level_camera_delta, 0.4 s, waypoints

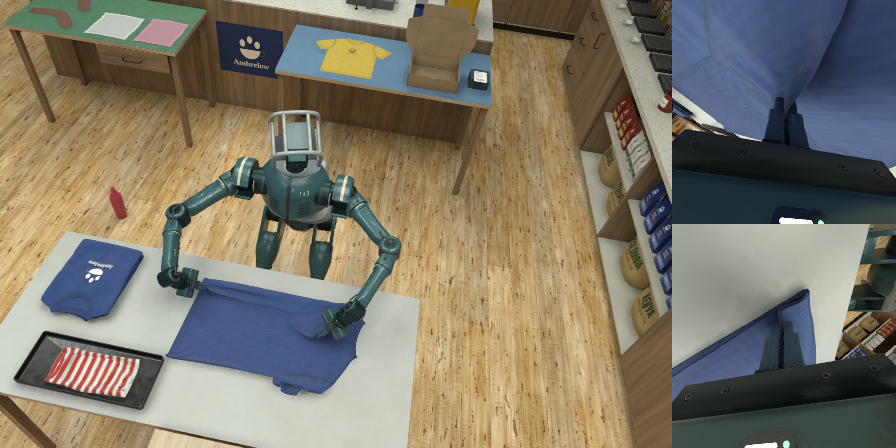R -412 1789 1199, 46 80 38, 17 -50 85, 3. L 64 1780 996, -60 80 -3, 51 35 -79, 3. Base. Camera 2618, 5 75 66, 100 -7 0

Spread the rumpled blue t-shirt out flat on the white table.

R499504499500500500502 L500508496502497500497 B500500500
